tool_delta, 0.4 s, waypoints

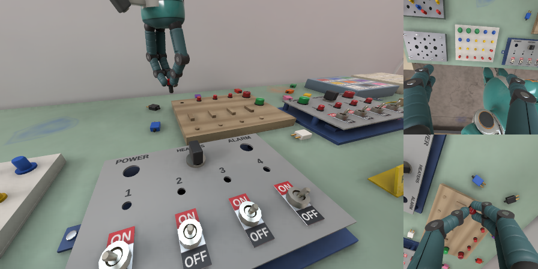R -67 66 324, 0 100 1, -75 0 66, 2, tips 0 -10 145, 12 9 147, -12 9 147. L -360 -208 4, 0 100 0, 95 0 30, 126, tips 0 75 145, 12 -74 147, -12 -74 147. Base. Head -18 33. Camera 183, 0 55 84, 100 0 0

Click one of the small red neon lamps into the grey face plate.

R589430499500501443498t500505497i500495498m500496498 L500500500 B500500500 E500499
